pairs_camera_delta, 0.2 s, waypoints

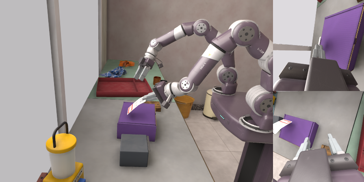R 14 -79 1214, -47 88 -7, -43 -16 89, 60. L 45 35 975, -77 27 58, 50 82 29, 0. Base. Camera 566, 6 -93 -36

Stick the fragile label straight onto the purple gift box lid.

R: position x=+0 y=+0 z=+0 | L: position x=-9 y=-14 z=+35 rotation rx=+0.3 ry=+1.5 rz=-1.2 grip=-1 | base forward=+0 left=+0 turn_left=+0.0
